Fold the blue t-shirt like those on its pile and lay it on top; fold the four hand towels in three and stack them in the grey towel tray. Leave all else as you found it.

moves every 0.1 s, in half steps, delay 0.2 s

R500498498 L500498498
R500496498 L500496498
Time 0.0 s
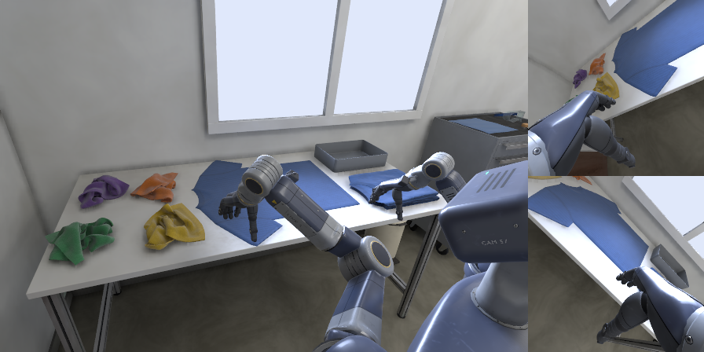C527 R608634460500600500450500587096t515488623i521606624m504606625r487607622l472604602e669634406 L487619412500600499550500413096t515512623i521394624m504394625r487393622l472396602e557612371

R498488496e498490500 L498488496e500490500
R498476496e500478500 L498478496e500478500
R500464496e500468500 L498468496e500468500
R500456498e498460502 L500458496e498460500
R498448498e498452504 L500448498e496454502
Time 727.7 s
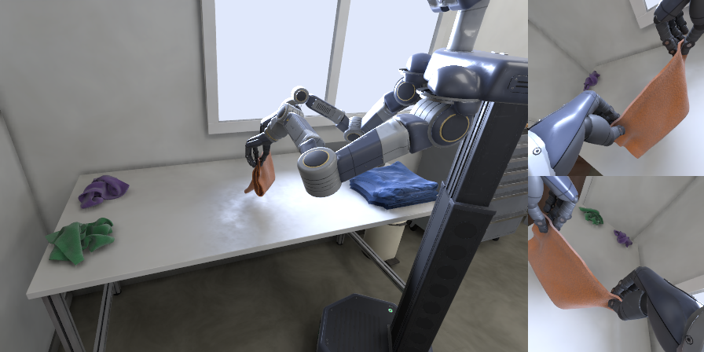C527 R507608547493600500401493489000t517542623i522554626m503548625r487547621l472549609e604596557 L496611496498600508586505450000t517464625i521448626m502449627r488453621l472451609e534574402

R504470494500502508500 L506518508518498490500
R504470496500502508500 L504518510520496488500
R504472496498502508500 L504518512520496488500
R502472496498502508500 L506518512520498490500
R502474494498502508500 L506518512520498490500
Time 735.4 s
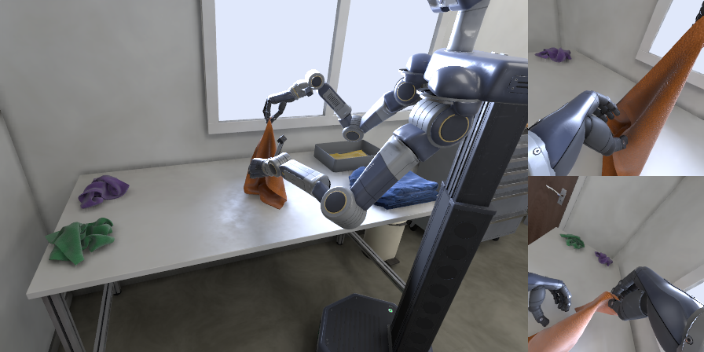C527 R507583541470595499405470496000t517542623i522554626m503548625r487547621l472549609e603594558 L503630521528563573593501464042t515482624i521425625m504425625r487424621l472422609e550598405

L474488490496514502500e468466507
L474486492496516502500
L472486496496518502500
L472486502494518504500
L470486510494520506500
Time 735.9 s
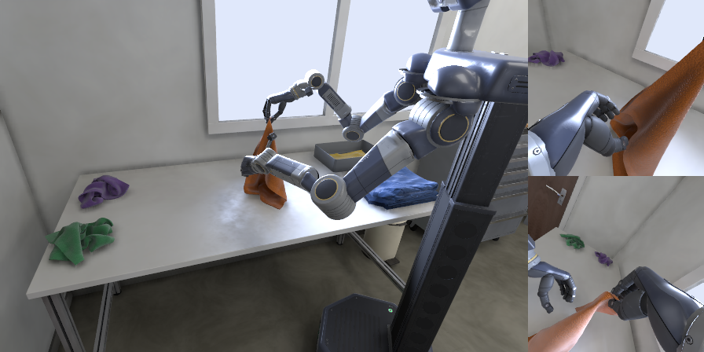C527 R507583541470595499405470496000t517542623i522554626m503548625r487547621l472549609e603594558 L495627519536566566588500452044t515483624i521424625m504424625r487423621l472421609e543590408

L470486518494520504500
L478490522494516504500
L488494524496512504500
L500498524498508502500
R504498496 L510500524500506500500
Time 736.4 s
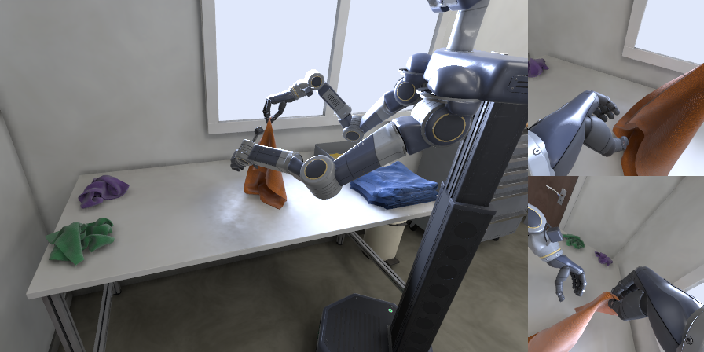C527 R507583541470595499405470496000t517542623i522554626m503548625r487547621l472549609e603594558 L488625523544570555578499438044t515483624i521424625m504424625r487423621l472421609e538582422

L516502524
L520504524500502502500
L520504520
L518502516500502500500
L512502508
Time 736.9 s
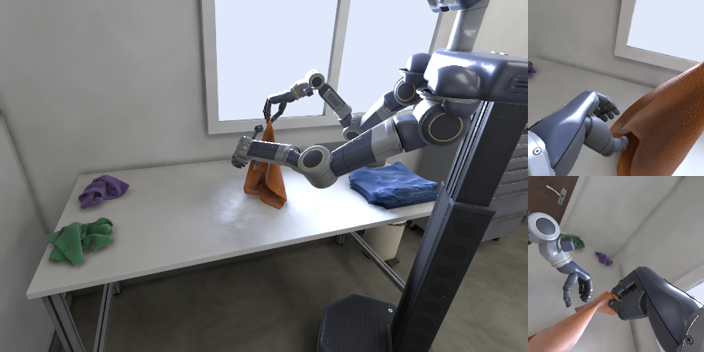C527 R507583541470595499405470496000t517542623i522554626m503548625r487547621l472549609e603594558 L491626530546571553575500434044t515483624i521424625m504424625r487423621l472421609e538581428

hold
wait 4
L502496496
hold
hold
hold
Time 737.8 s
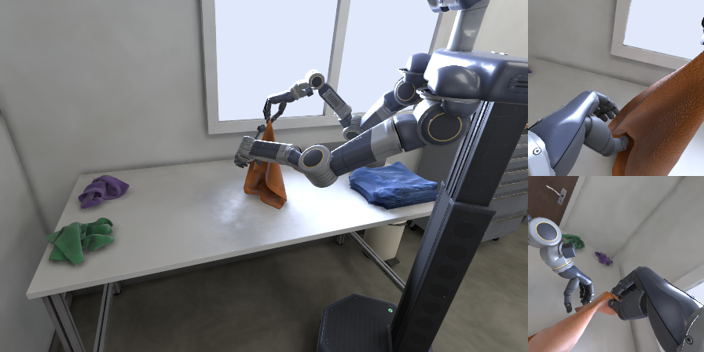C527 R507583541470595499405470496000t517542623i522554626m503548625r487547621l472549609e603594558 L492626532547571553575500434044t515483624i521424625m504424625r487423621l472421609e539581429

L506502500
L508506502
L510512506
L512514508
L512514508
L512514506
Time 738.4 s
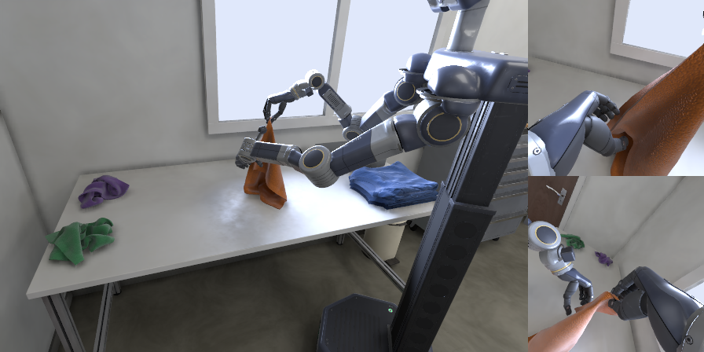C527 R507583541470595499405470496000t517542623i522554626m503548625r487547621l472549609e603594558 L494629534547571553575500434044t515483624i521424625m504424625r487423621l472421609e540582430

L510512506
L508508504
hold
L504500498
hold
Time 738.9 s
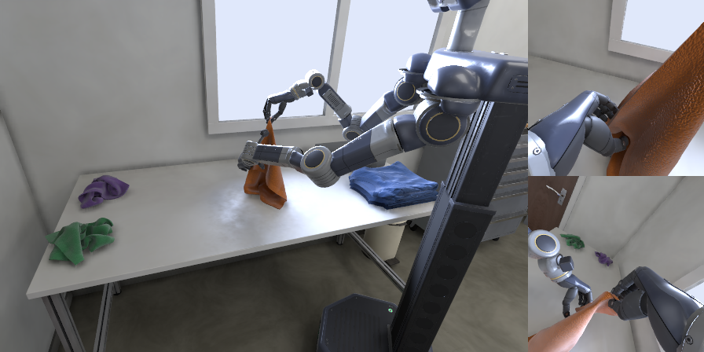C527 R507583541470595499405470496000t517542623i522554626m503548625r487547621l472549609e603594558 L496632535547571553575500434044t515483624i521424625m504424625r487423621l472421609e541583432

hold
Lt500495500i500504500m500504500r500504500l500503500
Li500505500m500505500r500505500l500504500
Lt500495500i500505500m500505500l500504500
Lt500496500i500505500m500505500r500504500l500505500
Lt500496500i500505500m500505500r500504500l500505500
Lt500496500i500505500m500505500r500504500l500505500
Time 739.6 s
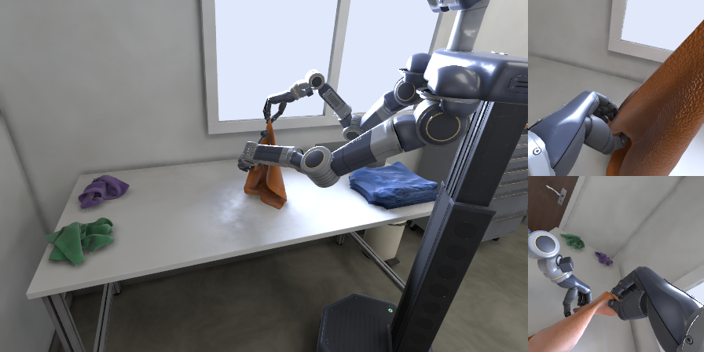C527 R507583541470595499405470496000t517542623i522554626m503548625r487547621l472549609e603594558 L496632535547571553575500434032t515477624i521430625m504430625r487429621l472427609e541583432

Lt500496500i500505500m500505500r500504500l500505500
Lt500496500i500505500m500505500r500504500l500505500
Lt500496500i500505500m500505500r500504500l501506500
Lt500496500i500505500m500505500r500504500l501506500
Lt500496500i500505500m500505500r500504500l500506500
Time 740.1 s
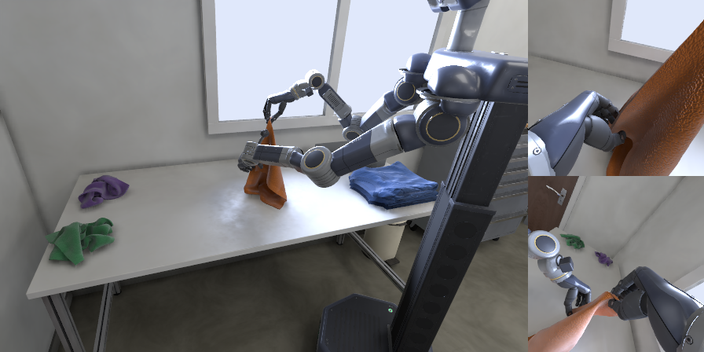C527 R507583541470595499405470496000t517542623i522554626m503548625r487547621l472549609e603594558 L496632535547571553575500434018t515471624i521438625m504438625r487436621l472435609e541583432

Lt500496500i500505500m500505500r500504500l500506500
Lt500495500i500505500m500505500r500504500l500506500
Lt500495500i500506500m500506500r500504500l500506500
Lt500495500i500506500m500506500r500505500l500506500
Lt500495500i500506499m500506500r500505500l500506500
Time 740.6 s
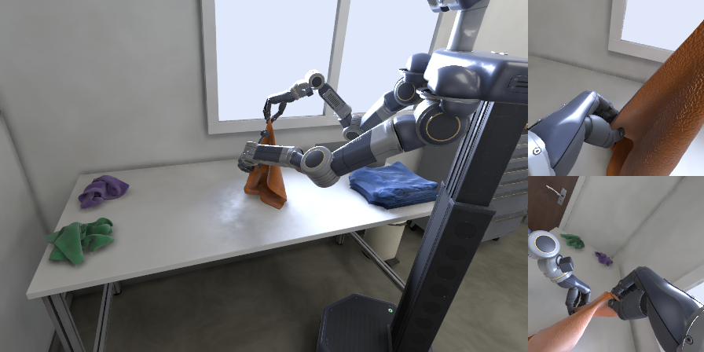C527 R507583541470595499405470496000t517542623i522554626m503548625r487547621l472549609e603594558 L496632535547571553575500434003t515464624i521446626m504447626r487442621l472445610e541583432

Lt500494499i500507498m500505499r500505500
Lt500492499r500505500
Lt501481493i499511496m501506497r500506500
Lt503465483i497520491m502511494r500505500
Lt506454472i496527485m502515491
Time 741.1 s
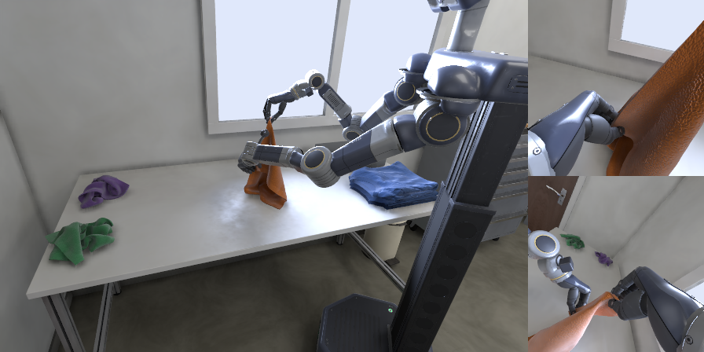C527 R507583541470595499405470496000t517542623i522554626m503548625r487547621l472549609e603594558 L496632535547571553575500434000t516463625i522448626m503450626r487450622l472451610e541583432

Li496527486
hold
Li496527486
hold
hold
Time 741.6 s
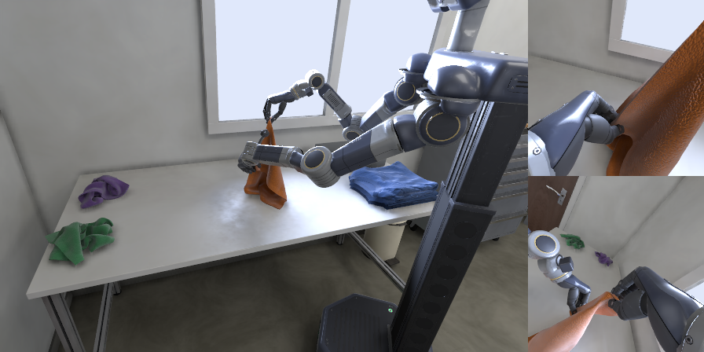C527 R507583541470595499405470496000t517542623i522554626m503548625r487547621l472549609e603594558 L496632535547571553575500434000t516461625i522449626m504451626r487453622l472451610e541583432

hold
hold
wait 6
R506500496 L504498484498498504500e494500480
R512502492500500498500 L508498472494498508500
R516506488500500496500 L509498458490498510500
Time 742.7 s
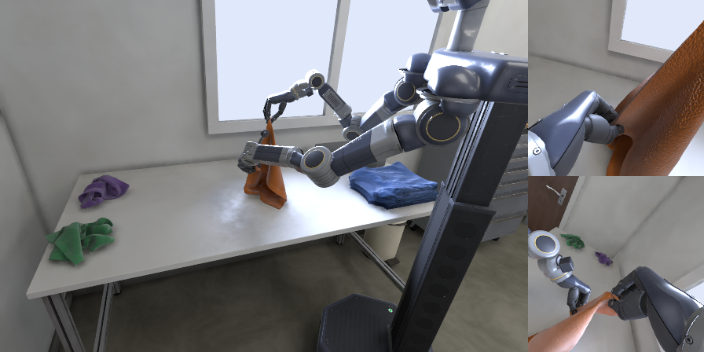C527 R507583541470595499405470496000t517542623i522554626m503548625r487547621l472549609e603594558 L496632535547571553575500434000t516461625i522449626m504451626r487453622l472451610e540583430

R520510488500502496500 L511496448488496510500
R522514488500502494500 L513498440488496512500
R524516486500502494500 L515498438488498514500
R524518488500502496500 L515496438486498514500e495492436
R522522490500500496500 L515494438486496512500
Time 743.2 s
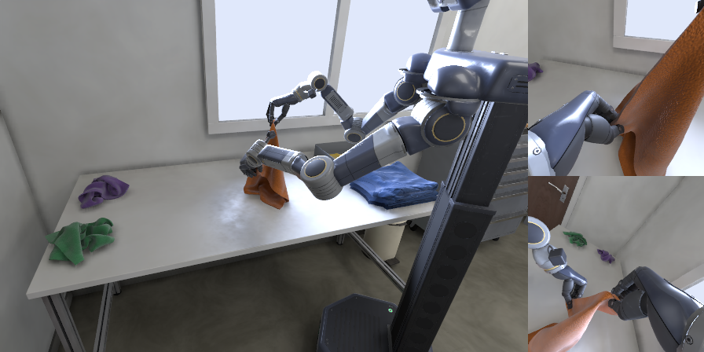C527 R512586538474597499404474497000t517542623i522554626m503548625r487547621l472549609e605597557 L497632522537581547577502436000t516461625i522449626m504451626r487453622l472451610e539585412

R520524492500500494500 L513490438486496512500
R520526492500502494500 L513486440486498512500
R522528490502502494500 L513482440486498514500
R522532490 L517482440486498514500
R520534488500502496500 L517480442486496514500e505488456
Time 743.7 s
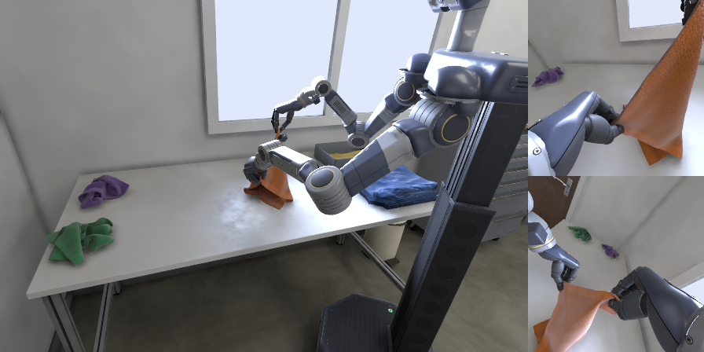C527 R517593536479598499402479498000t517542623i522554626m503548625r487547621l472549609e610601554 L500630505524590536579504439000t516461625i522449626m504451626r487453622l472451610e540583396

R518536484500502494500 L519480444484496512500
R518538482500500494500 L519476446484498514500
R518540480500500494500 L519474446484498514500
R516542476500502494500 L523474446484496514500
R516542472500502494500 L525474446484496516500
